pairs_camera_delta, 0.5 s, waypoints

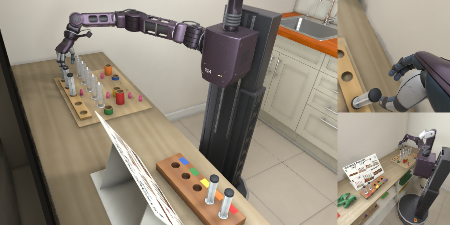R -468 -225 1299, -6 83 56, -48 47 -74, 39, tips 13 13 104, 20 65 105, 6 65 105, -9 34 55, -18 33 50. Base. Camera 765, 6 -82 -56

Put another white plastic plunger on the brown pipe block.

position x=+1 y=+9 z=+8 grip=-10 thumb thumb_x=+0 thumb_y=+9 thumb_z=-1 index index_x=-1 index_y=-4 index_z=+0 middle middle_x=-1 middle_y=-4 middle_z=-1 ring ring_x=+0 ring_y=+0 ring_z=-1 little little_x=+0 little_y=+0 little_z=-1 | base forward=+0 left=+0 turn_left=+0.0
